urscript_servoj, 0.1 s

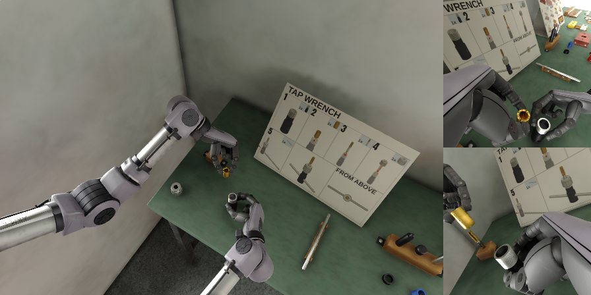R joints 29 -13 65 50 -52 7, 644 45 67, -3 91 -41, 100 3 0, 24, tips 15 26 124, 22 64 125, 5 65 125, -11 40 61, -27 38 56. L joints 52 -2 60 37 -90 -2, 669 104 172, -33 -48 -81, -90 42 12, 7, tips 15 -29 124, 21 -58 126, 5 -45 62, -12 -43 56, -28 -40 51. Torso joints 509. Base. Camera 355 -230 1011, 35 40 -84, 73 -68 -2
servoj([0.5064, -0.2222, 1.1364, 0.8759, -0.9047, 0.1270]) # right
rq_move(192) # right
set_thumb([0.015, 0.026, 0.124]) # right
set_index([0.022, 0.064, 0.125]) # right
set_middle([0.005, 0.065, 0.125]) # right
set_ring([-0.011, 0.040, 0.061]) # right
set_little([-0.027, 0.038, 0.056]) # right
servoj([0.9089, -0.0363, 1.0442, 0.6543, -1.5693, -0.0376]) # left
rq_move(236) # left
set_thumb([0.015, -0.029, 0.124]) # left
set_index([0.021, -0.058, 0.126]) # left
set_middle([0.005, -0.045, 0.062]) # left
set_ring([-0.012, -0.043, 0.056]) # left
set_little([-0.028, -0.040, 0.051]) # left
set_torso([0.509])
set_base([0.000, 0.000, 0.0000])

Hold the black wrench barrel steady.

servoj([0.5049, -0.2206, 1.1394, 0.8758, -0.9065, 0.1281]) # right
rq_move(231) # right
set_thumb([0.016, 0.037, 0.121]) # right
set_index([0.021, 0.057, 0.124]) # right
set_middle([0.005, 0.060, 0.123]) # right
set_ring([-0.011, 0.041, 0.059]) # right
set_little([-0.027, 0.038, 0.055]) # right
servoj([0.8750, -0.0684, 1.0981, 0.6260, -1.5771, -0.0143]) # left
rq_move(255) # left
set_thumb([0.018, -0.043, 0.120]) # left
set_index([0.020, -0.044, 0.121]) # left
set_little([-0.027, -0.040, 0.051]) # left
set_base([0.000, 0.000, -0.0001])
